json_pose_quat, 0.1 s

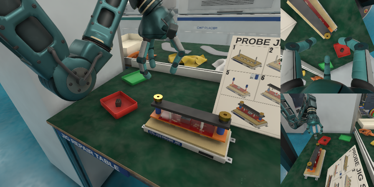R 407 -141 221, 0 0 -100, -22 98 0, 70, tips 0 -43 153, 38 22 152, -37 21 153. Base. Camera 9 -303 408, 73 42 -53, 46 -89 -8
{"arm": {"position": [0.407, -0.141, 0.221], "rotation": [0.000, -0.109, 0.994, -0.001], "gripper": 0.070, "thumb": [0.000, -0.043, 0.153], "index": [0.038, 0.022, 0.152], "middle": [-0.037, 0.021, 0.153]}, "base": [0.000, 0.000, 0.000]}

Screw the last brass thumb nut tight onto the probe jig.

{"done": true}
